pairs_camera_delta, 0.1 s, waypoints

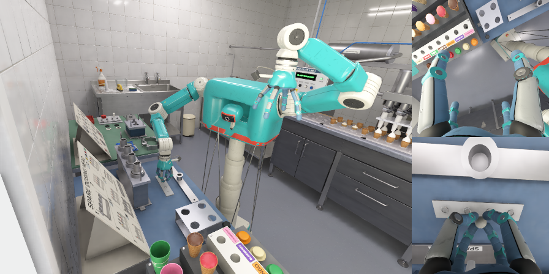R -231 234 1155, -8 92 39, -22 36 -91, 16, tips 0 -13 123, 15 0 124, 0 16 123, -15 0 122. L 225 -83 660, -8 92 39, -77 -31 55, 126, tips 0 73 123, 73 0 123, 0 -73 123, -73 0 123. Base. Camera 736, 8 -92 -39

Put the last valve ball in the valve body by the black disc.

R: position x=-17 y=-64 z=-39 rotation rx=-0.1 ry=+0.0 rz=+0.0 grip=-15 thumb thumb_x=+0 thumb_y=+8 thumb_z=-3 index index_x=-12 index_y=+0 index_z=-6 middle middle_x=+0 middle_y=-11 middle_z=-5 ring ring_x=+8 ring_y=+0 ring_z=-4 | L: position x=+0 y=+0 z=+0 | base forward=+0 left=+0 turn_left=+0.0
